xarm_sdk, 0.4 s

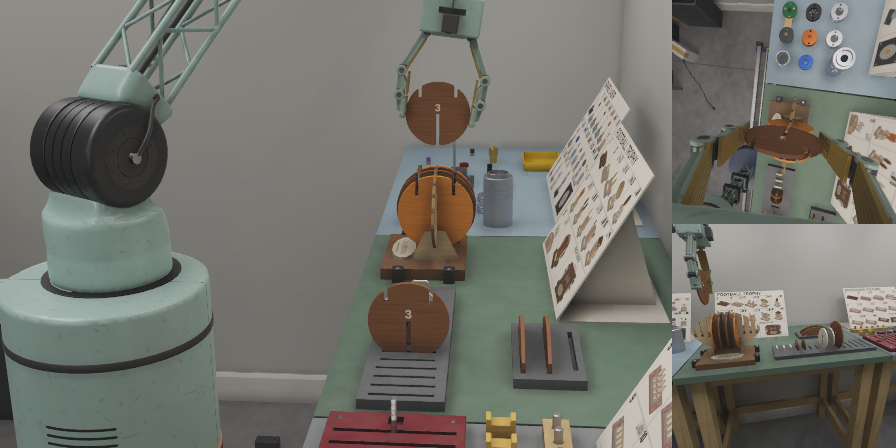R 786 -434 279, -2 15 -99, -1 -99 -15, 128. Base. Camera -1321 -517 700, 95 13 -29, 13 -99 -3
arm.set_servo_cartesian([786.3, -434.2, 279.0, -171.6, 1.5, -0.5])
arm.set_gripper_position(620)
base.move(0.0, 0.0, 0.0)

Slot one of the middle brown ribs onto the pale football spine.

arm.set_servo_cartesian([791.9, -433.5, 245.9, -171.8, 0.3, -0.7])
arm.set_gripper_position(575)
base.move(-0.1, 0.0, 0.0)
